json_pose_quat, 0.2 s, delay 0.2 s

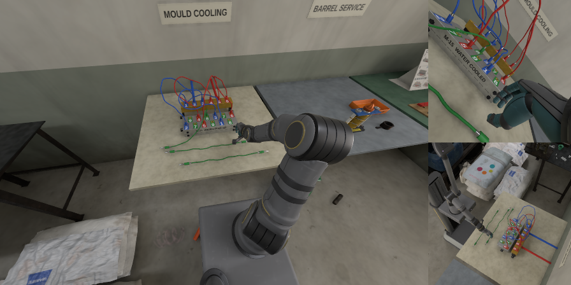R 524 -69 81, 25 -4 -97, 97 2 25, 21, tips 13 23 105, 20 56 106, 6 57 105. Base. Head -9 52. Camera 13 146 677, 62 -9 -78, -15 -99 0
{"arm": {"position": [0.524, -0.069, 0.081], "rotation": [0.104, 0.697, 0.705, 0.073], "gripper": 0.021, "thumb": [0.013, 0.023, 0.105], "index": [0.020, 0.056, 0.106], "middle": [0.006, 0.057, 0.105]}, "base": [0.000, 0.000, 0.000], "head": [-0.149, 0.899]}

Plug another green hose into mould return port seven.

{"arm": {"position": [0.514, -0.097, 0.050], "rotation": [0.083, 0.618, 0.781, -0.029], "middle": [0.005, 0.057, 0.105]}}
